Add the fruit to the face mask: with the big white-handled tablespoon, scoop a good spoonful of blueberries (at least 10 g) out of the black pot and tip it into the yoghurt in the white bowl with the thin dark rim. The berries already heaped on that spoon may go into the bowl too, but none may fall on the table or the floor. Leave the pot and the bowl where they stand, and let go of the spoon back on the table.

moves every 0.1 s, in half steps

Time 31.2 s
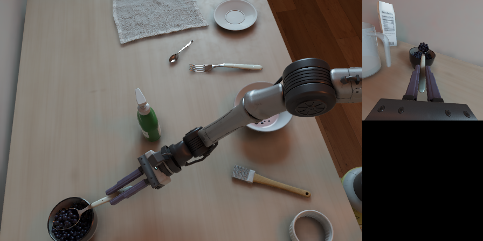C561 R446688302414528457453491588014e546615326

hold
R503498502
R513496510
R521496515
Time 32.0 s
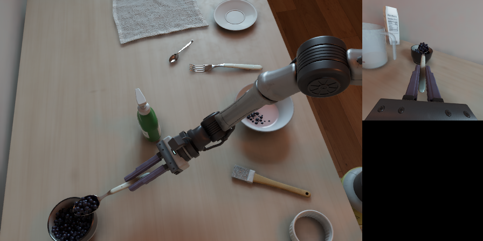C561 R459686311415528455452492587014e551609332

R570490547498496499500
R572490548498496499500
R572492548498496499500
R572494548498496499500
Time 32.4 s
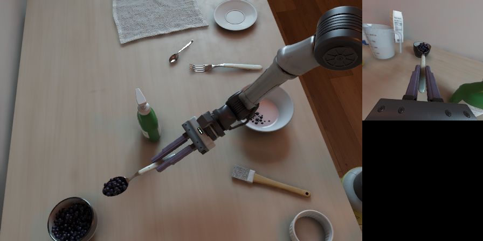C561 R475684322416528453449493586014e559602340

R573494549498496499500
R573494549498496499500
R572496548498496499500
R571498549498496499500
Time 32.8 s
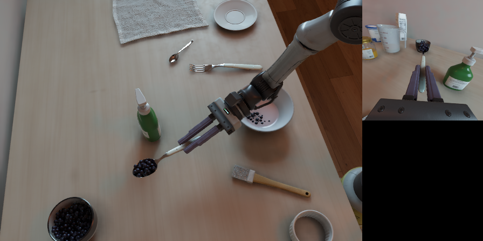C561 R492683333418528450447495585014e567598350

R573498549499496497500
R572498548
R571500549500496500500
R573500549498494499500
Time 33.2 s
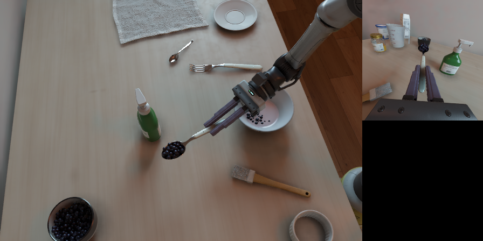C561 R508683344420529448444496583014e576596360

R573500549
R572500548498496499500
R572502548
R572504548499496497500
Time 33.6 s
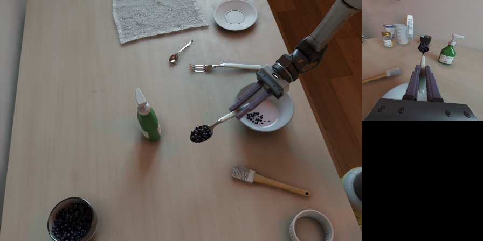C561 R522683353421529446443497582014e586595370

R572504548499496497500
R572504548498496499500
R572506548498496499500
R572510548
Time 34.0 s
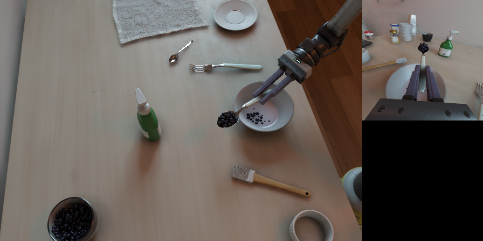C561 R541684365423530443440499580014e597596379

R571508549501496498500
R569508548
R565508544501496494500
R558506539503496490500
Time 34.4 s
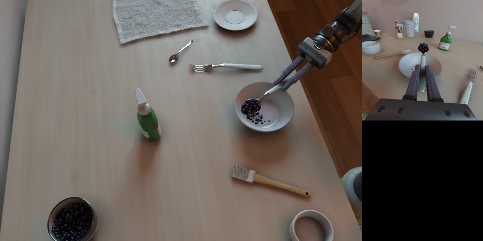C561 R556686376426533441438500578014e608598386

R549500534509498489500
R539494528514500485500
R530488520515498479500
R521486512518498474500
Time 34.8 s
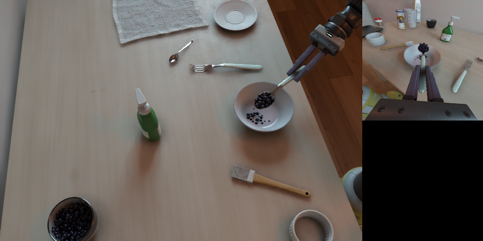C561 R565684381432549445437500578014e614591384

R514484508521500473500
R509480505523500474500
R503478502524500472500
R500478500522500471500
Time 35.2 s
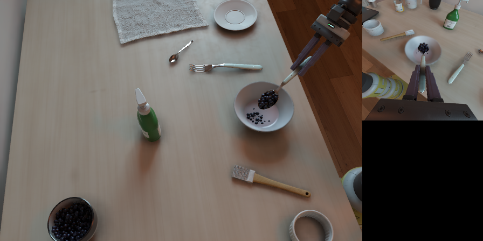C561 R566680382443568454437500578014e612577371

R497478498522500471500
R494476494524500472500
R491474492523500474500
R489474491521500473500
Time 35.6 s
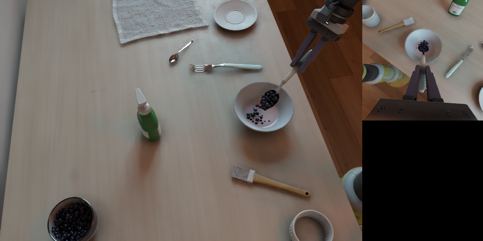C561 R565675381460586468437499578014e610566357

R488478488521498473500
R487480487521500473500
R486482489519502476500
R486486492516500481500
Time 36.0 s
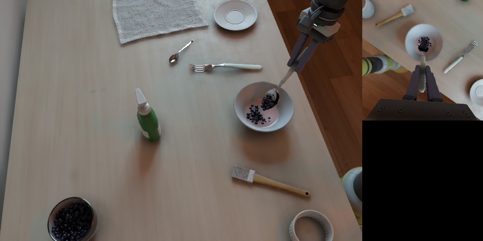C561 R562670378481597485437500578014e607560346

R491492492511500486500
R494494494508500491500
R495496497503500495500
hold
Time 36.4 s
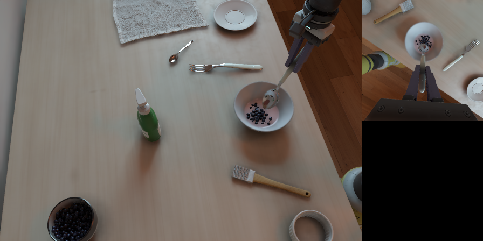C561 R560669378487599490437500577014e605559343

hold
R500500500500500500500
hold
hold
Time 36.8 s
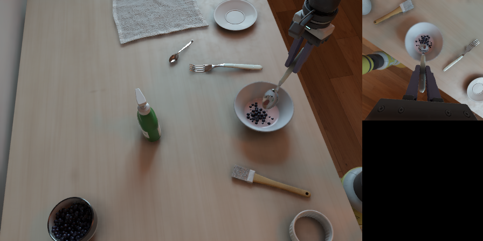C561 R560669377487599489437500578014e605559343

hold
hold
hold
hold
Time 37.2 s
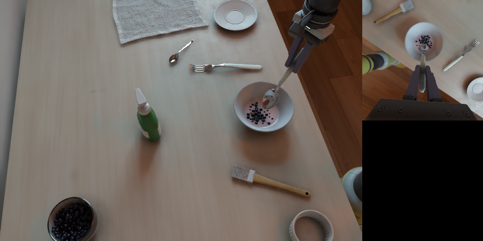C561 R560669377487599489437500578014e605559343

hold
hold
hold
hold
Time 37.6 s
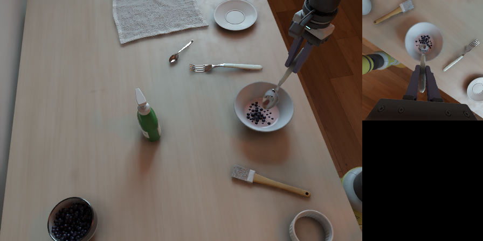C561 R560669377487599489437500578014e605559343

hold
hold
hold
hold
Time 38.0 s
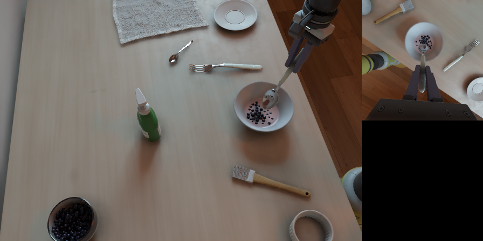C561 R560669377487599489437500578014e605559343

hold
hold
hold
hold
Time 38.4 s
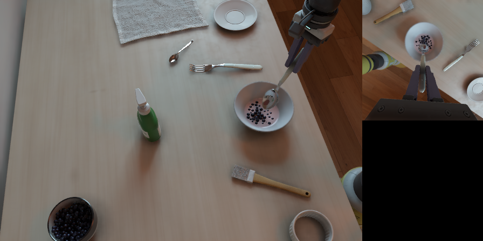C561 R560669377487599489437500578014e605559343

hold
hold
hold
hold
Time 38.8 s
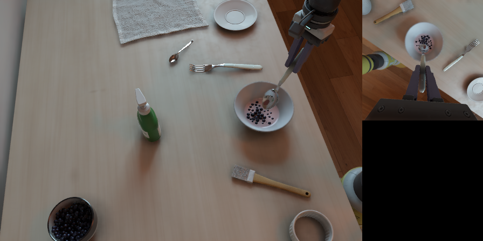C561 R560669377487599489437500578014e605559343

hold
hold
hold
hold
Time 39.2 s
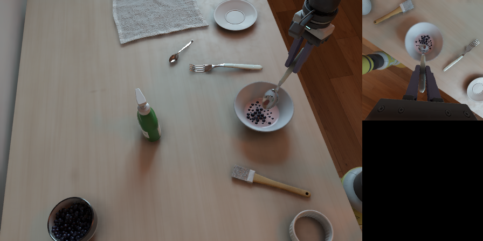C561 R560669377487599489437500578014e605559343

hold
hold
hold
hold
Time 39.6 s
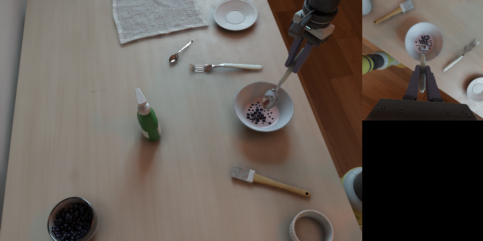C561 R560669377487599489437500578014e605559343

hold
hold
hold
hold
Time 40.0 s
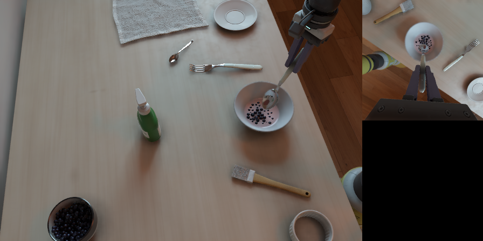C561 R560669377487599489437500578014e605559343

hold
hold
hold
hold
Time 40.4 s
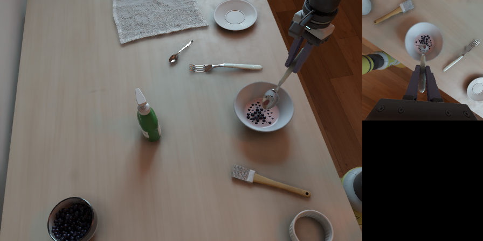C561 R560669377487599489437500578014e605559343

hold
hold
hold
hold
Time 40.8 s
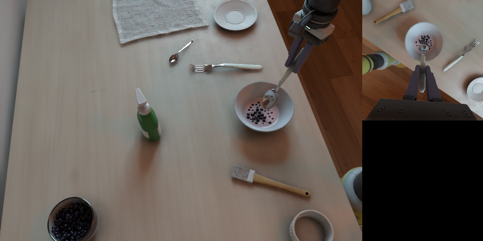C561 R560669377487599489437500578014e605559343

hold
hold
hold
hold
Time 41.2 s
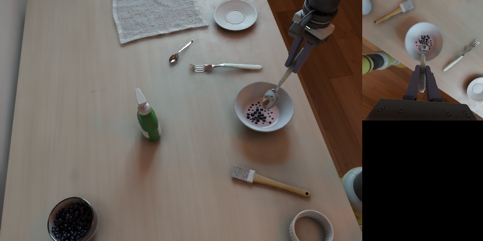C561 R560669377487599489437500578014e605559343

hold
hold
hold
hold
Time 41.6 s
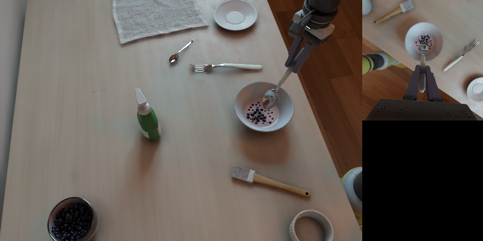C561 R560669377487599489437500578014e605559343

hold
hold
hold
hold
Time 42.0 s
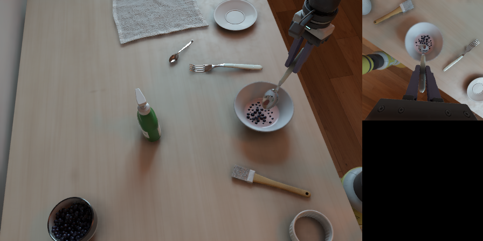C561 R560669377487599489437500578014e605559343

hold
hold
hold
hold
